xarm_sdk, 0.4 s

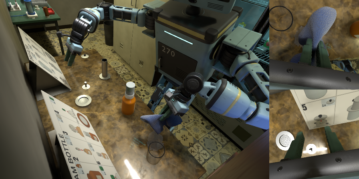R 551 -405 1006, 47 -7 -88, -15 -99 0, 45. L 419 185 986, 37 -19 -91, -45 -89 0, 11. Base. Camera 840 368 1524, -56 -48 -67, -72 69 11
right.set_servo_cartesian([550.9, -404.5, 1006.0, -179.9, -28.2, -8.6])
right.set_gripper_position(350)
left.set_servo_cartesian([418.6, 185.1, 985.5, 179.9, -24.7, -26.8])
left.set_gripper_position(84)
base.move(0.0, 0.0, 0.0)

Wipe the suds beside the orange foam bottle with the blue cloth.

right.set_servo_cartesian([551.0, -404.6, 1006.9, -179.9, -28.3, -8.6])
left.set_servo_cartesian([430.8, 162.5, 1033.5, 180.0, -24.8, -27.6])
left.set_gripper_position(43)
base.move(-0.1, 0.1, 0.0)
